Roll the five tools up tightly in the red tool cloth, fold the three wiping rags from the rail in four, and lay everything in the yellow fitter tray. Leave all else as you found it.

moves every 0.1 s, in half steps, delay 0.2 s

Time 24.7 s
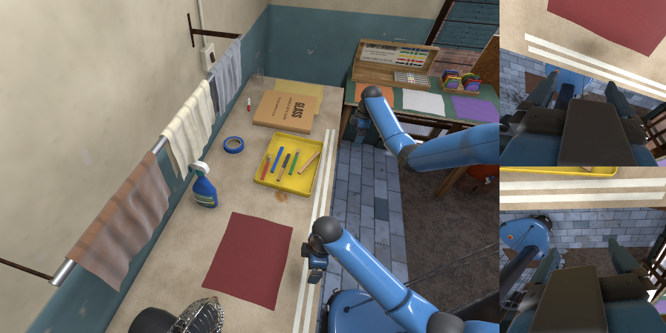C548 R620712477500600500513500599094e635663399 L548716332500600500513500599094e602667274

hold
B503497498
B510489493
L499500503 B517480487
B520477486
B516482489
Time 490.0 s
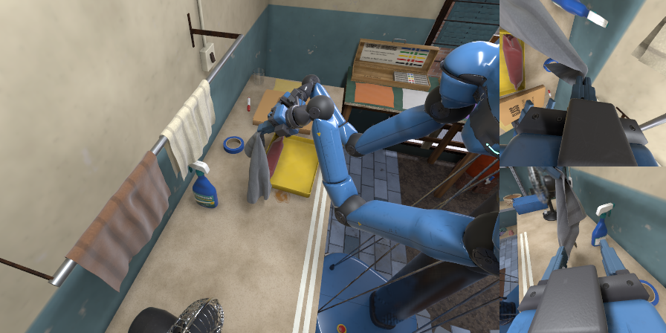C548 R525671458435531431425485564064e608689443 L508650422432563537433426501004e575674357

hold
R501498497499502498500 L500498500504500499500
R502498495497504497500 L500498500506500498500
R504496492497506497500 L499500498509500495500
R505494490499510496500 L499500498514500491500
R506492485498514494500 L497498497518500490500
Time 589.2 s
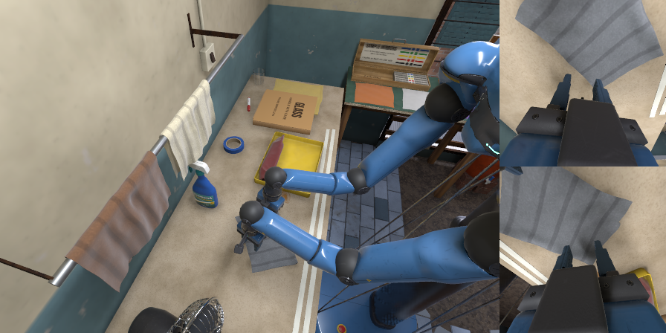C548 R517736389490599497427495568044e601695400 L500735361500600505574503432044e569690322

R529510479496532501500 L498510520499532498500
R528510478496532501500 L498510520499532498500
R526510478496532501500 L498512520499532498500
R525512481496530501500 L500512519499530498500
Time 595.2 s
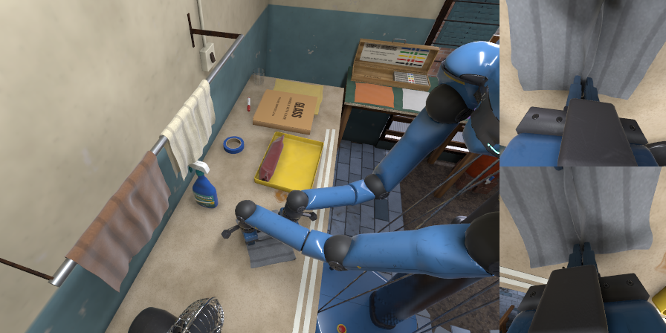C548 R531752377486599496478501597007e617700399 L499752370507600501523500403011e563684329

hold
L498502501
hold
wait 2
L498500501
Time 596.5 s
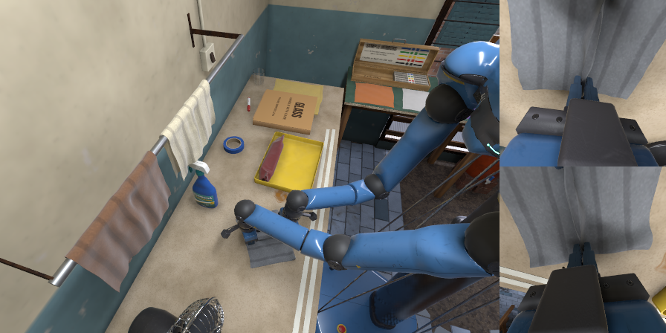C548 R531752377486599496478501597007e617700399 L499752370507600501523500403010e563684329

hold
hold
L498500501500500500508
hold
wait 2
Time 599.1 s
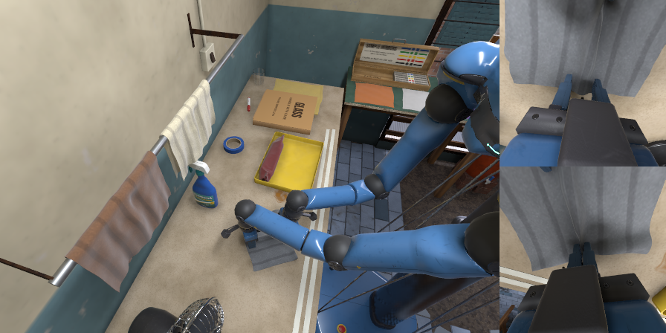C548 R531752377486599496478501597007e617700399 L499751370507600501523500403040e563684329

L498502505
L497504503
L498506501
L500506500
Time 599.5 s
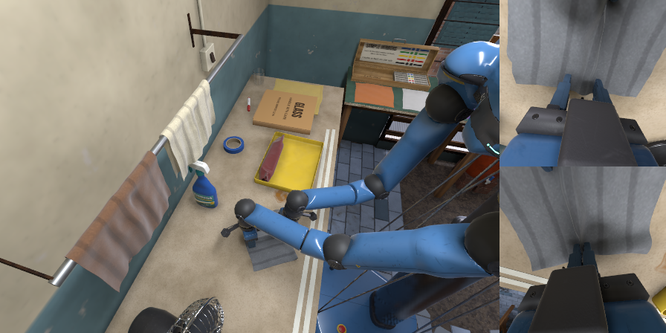C548 R531752377486599496478501597007e617700399 L498752371507600501523500403044e562683329

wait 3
L500504500
hold
L500504500
L500506500
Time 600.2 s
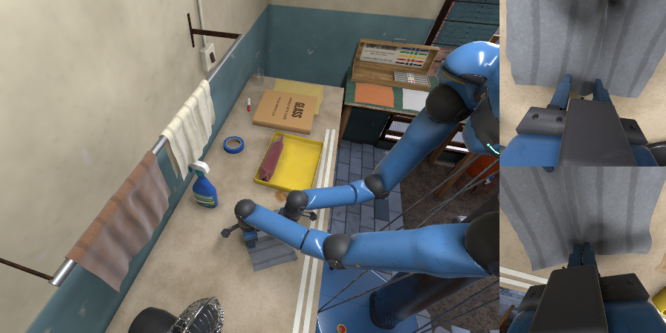C548 R531752377486599496478501597007e617700399 L498752371506600501523500403044e562683329

hold
L500506500499500498495
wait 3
L500506500500500500495
hold
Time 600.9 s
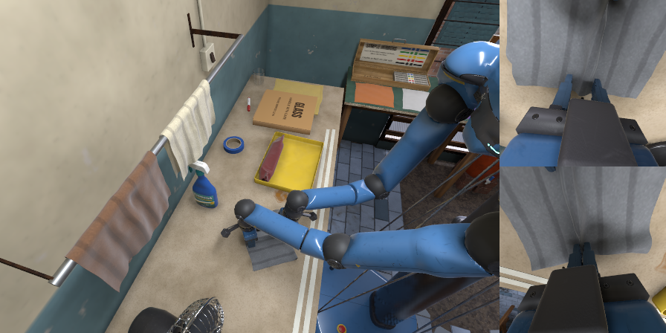C548 R531752377486599496478501598007e617700399 L498752371507600501523500403039e562683330

L500504500499500498495
L500506500
hold
hold
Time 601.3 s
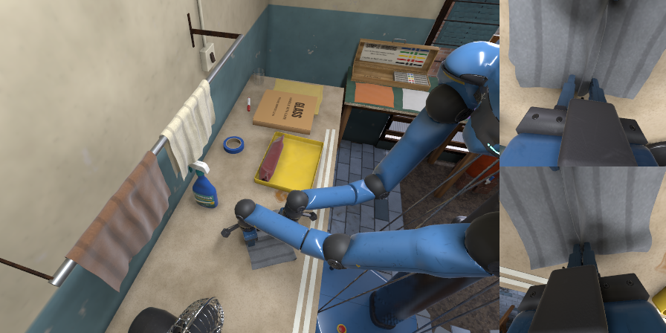C548 R531752377486599496478501598007e617700399 L498752371507600501523500403030e562683330

L499506498500500500495
hold
hold
hold
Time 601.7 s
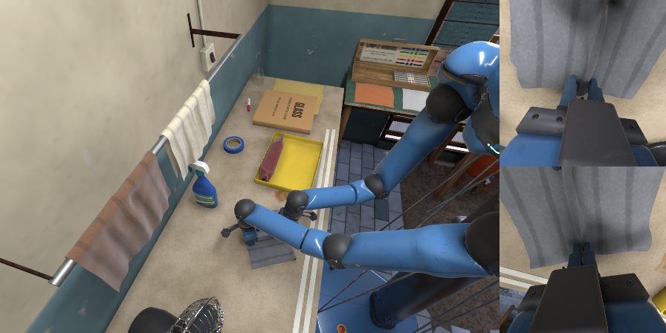C548 R531752377486599496478501598007e617700399 L498752371506600501523500403025e562683330

L500506500499500498495
hold
L500506500500500500494
hold
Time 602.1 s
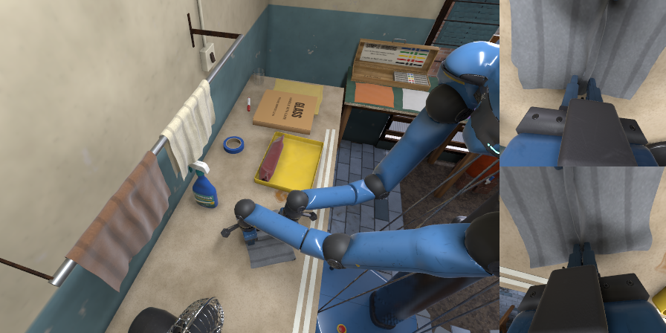C548 R531752377486599496478501598007e617700399 L498752371507600501523500403020e562683330

L500506500499500498495
hold
L500508500502500499495
hold
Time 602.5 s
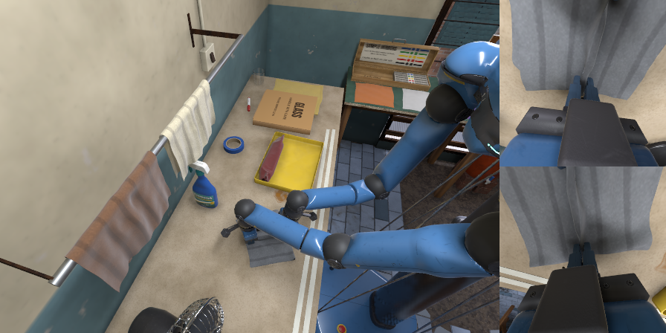C548 R531752377486599496478501598007e617700399 L498752371507600501523499403012e562683330

L500506500499500498495
L500506500499500498495
L500508500500500500495
L500506500
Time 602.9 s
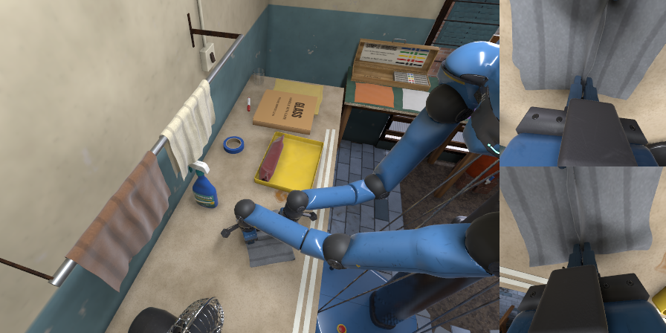C548 R531752377486599496478501598007e617700399 L498752371507600501523500403009e562683330

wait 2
R501506502 L500504500
R501502502 L500502500
R500498500 L500496500
R500492500 L500490500
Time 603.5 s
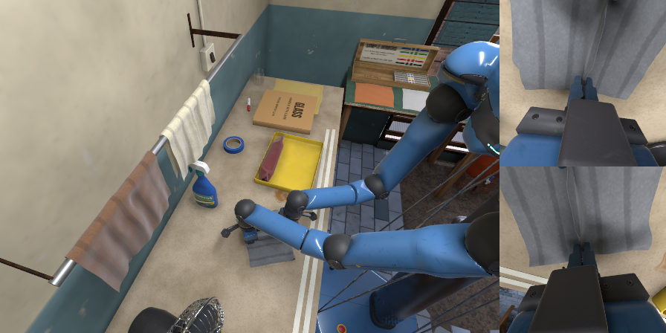C548 R531752377486599496478501598007e617700399 L499752371507600501523500403007e562684329

R500484500 L500484500
R502478499 L500476500
R502476499 L500474500
R502474499502500499490 L500474500
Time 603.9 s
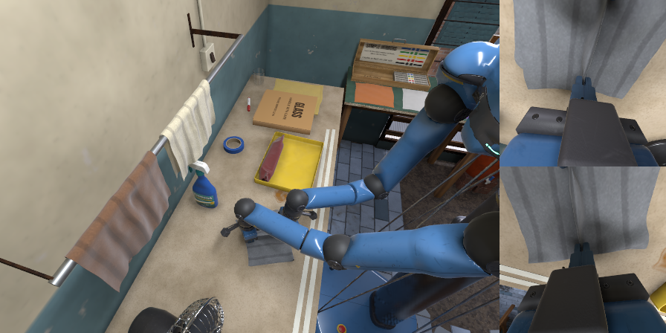C548 R531749377486599496478501598003e616700399 L498749371507600501523500403005e563684329

R500474500 L500474500
R500476500 L500476500
R500476500 L500476500
R500478500 L498478501
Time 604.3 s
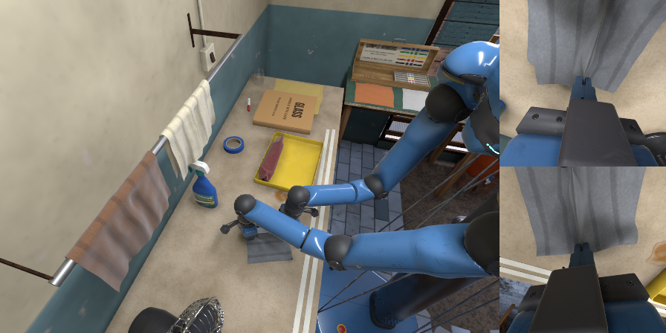C548 R531744377486599497478500598003e615700399 L499743371507600502523500403005e563684329

R500480500 L500480500
R500484500 L500482500
R500488500 L500488500
R500492500 L500494500
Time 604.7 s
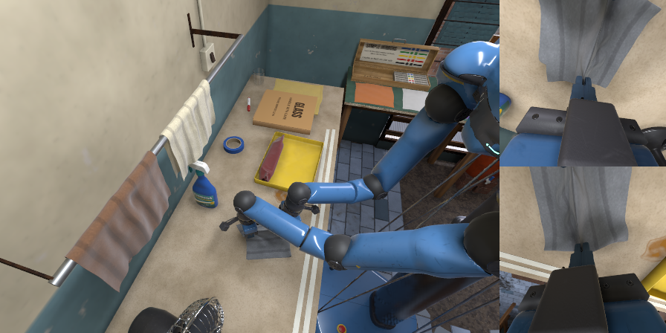C548 R531739377486599497478500597003e614699398 L498739371507600502523500403005e563684329

L500496500
hold
hold
hold
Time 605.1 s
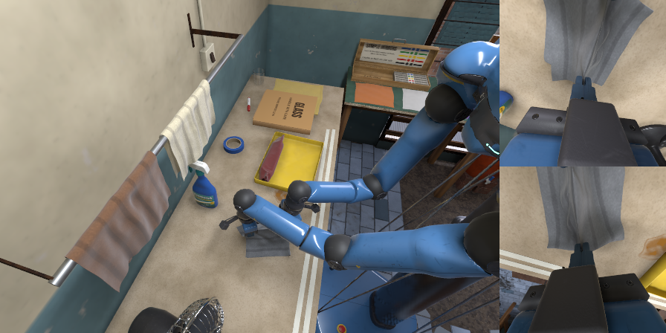C548 R531738377486599497478500597003e614699398 L498737371507600501523500403005e563684329

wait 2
R501496502 L498496501
R499490503503498501500 L498490501503498501500
R498482505505498502500 L499482503506498500500
R496476508507498502500 L497478503509498501500
R494472508508498504500 L495472504509496501500
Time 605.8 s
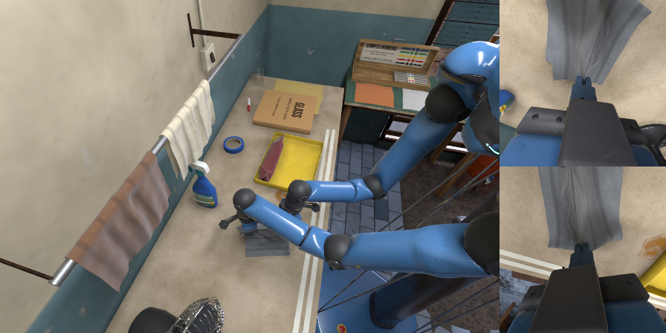C548 R531736377485599498477499597003e614699398 L498736371506600503524501403005e563684329

R493468509510498503500 L493468505510494503500
R492464513510496505500 L493464505511494502500
R491462516510496505500 L493464505511494502500
R491464516512496504500 L494464506511494502500
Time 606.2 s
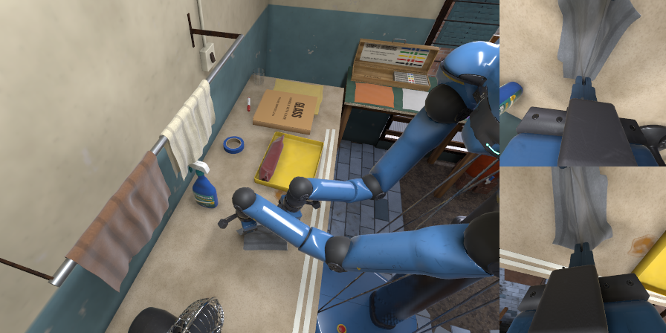C548 R529729380483598504476492597003e612699397 L497729372505599511527509404005e563685327

R489468517512496504500 L494466506511494502500
R489472517510494505500 L494472506510492503500
R489474518508494504500 L494476506508492504500
R491478522508494504500 L495480510508490504500
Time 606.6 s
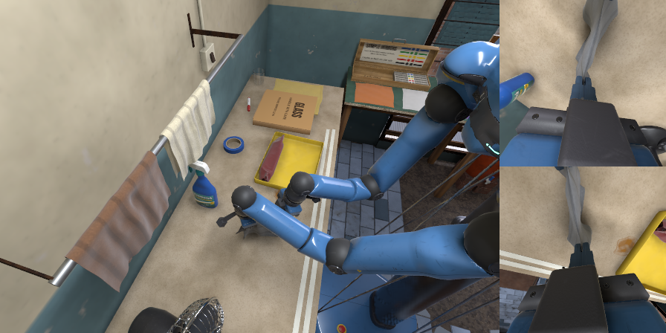C548 R527722383479597511473483595003e609698396 L495722374502598519531518407004e562685326

R492482526508492504500 L496482514508490504500
R492484532508490504500 L498484518508488504500
R490484539508488504500 L500482523508484504500
R492484543507486502500 L502484529508484504500
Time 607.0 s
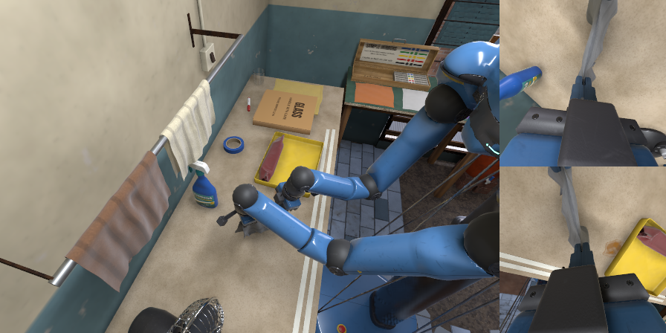C548 R525717389475596515468477592003e608697397 L494717376497597525538524410004e563685326

R492484549509484501500 L500484532506482504500
R491486552509482501500 L502486535505480502500
R492486556507482502500 L502486537507480502500
R493488558508482504500 L503486539508480504500
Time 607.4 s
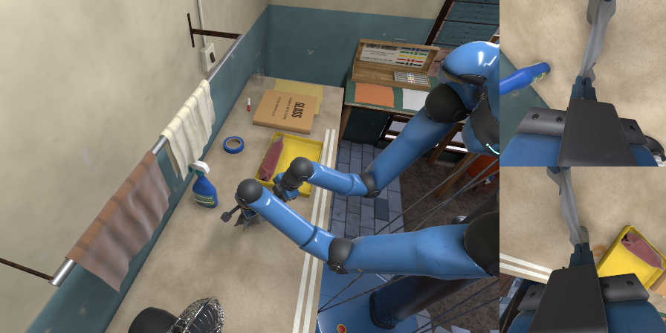C548 R523714399472594518458471586003e608697400 L494714383491595529549529418004e564685328

R494490557508480504500 L506488540506480504500
R494490557507480502500 L508490542505480502500
R495490559505482502500 L507490540505482502500
R496492556505484502500 L507494540504482505500
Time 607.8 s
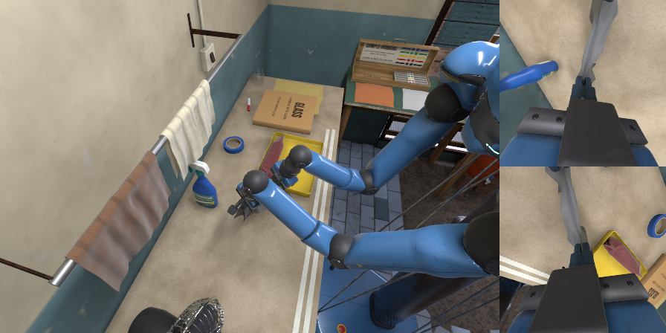C548 R521712411468593518446466577003e609698404 L495711392484594531560534427004e566685332

R498496554504486501500 L509496539503484503500
R498498554505486502500 L512496540503484503500
R500498555503484503500 L513496542501484504500
R501498557503484503500 L516498545501484504500
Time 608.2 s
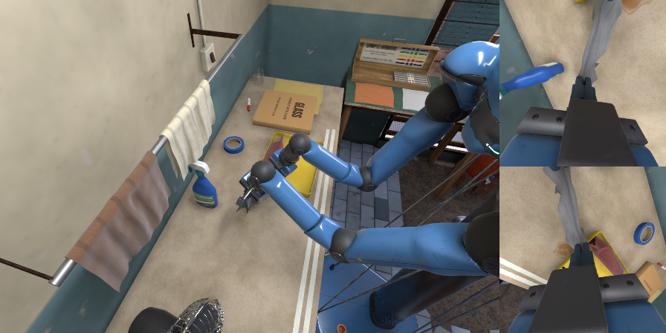C548 R520710424465592517437463569003e609698408 L497710400478592531568537437004e568684336

R501498563503486503500 L518498551501484504500
R502498567505486502500 L517498555501484504500
R502498567505484502500 L518498557503484503500
R502498567503484503500 L518498557504484505500
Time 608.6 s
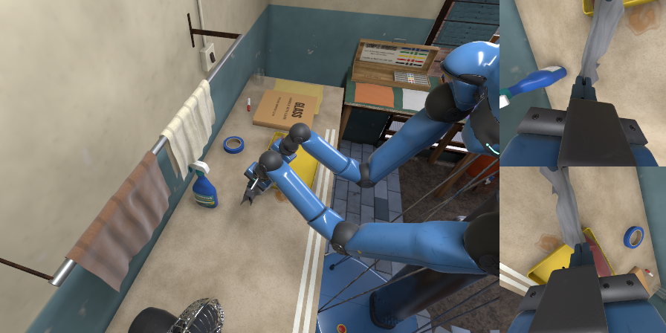C548 R520710437461591514431460560003e610698413 L500710411472592529574540446004e570682342

R505498568503484503500 L520498559501484504500
R505498568503486503500 L520498559501484504500
R506498566503486503500 L518496557501484504500
R505498562503486503500 L519498555501486504500
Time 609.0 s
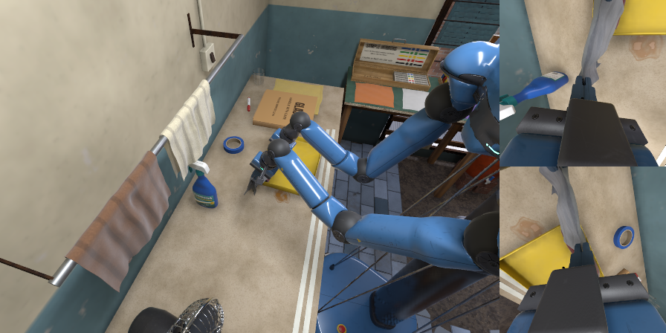C548 R521710453457590512425457550003e609697418 L505710424466590526579543456004e573678350

R503500558504488501500 L518498551501488504500
R503500552504490501500 L516498545503488503500
R504498547503490503500 L513496542503490501500
R505498539501492502500 L512498536501492502500
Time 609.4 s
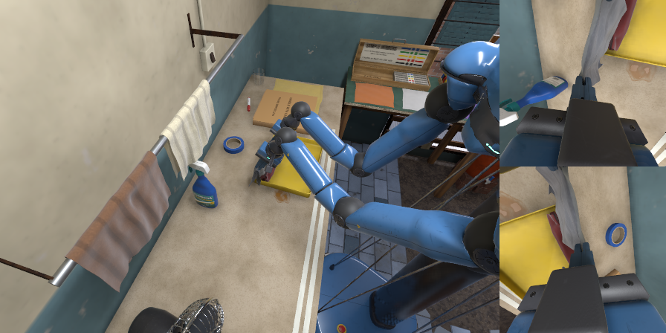C548 R522710466455589509421455541003e608695424 L508709436461589523582545465004e574673358

R504498530501494502500 L510498528501492502500
R502498523503496501500 L507500519
R501498515 L504498511501498502500
R499500504500498500500 L501498504
